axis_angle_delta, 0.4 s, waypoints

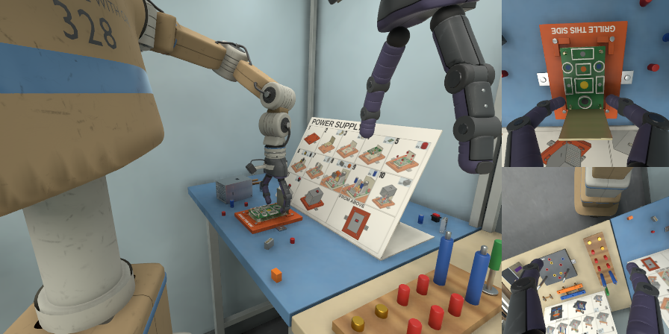R 393 -114 309, 0 0 -100, 0 100 0, 126, tips 0 -74 146, 0 74 147. L 340 356 33, 0 -2 -100, -40 92 -1, 60, tips 0 39 139, 0 -38 139. Base. Camera 238 -349 350, 5 96 -27, 100 -6 -3

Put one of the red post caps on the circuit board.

left position: -1.1 0.2 1.8; rotation: 0.22 -0.61 0.76 0.3; gripper: 5.1; thumb: 0.0 -0.7 -0.6; index: 0.0 0.9 -0.9
base: 0.0 0.0 0.0
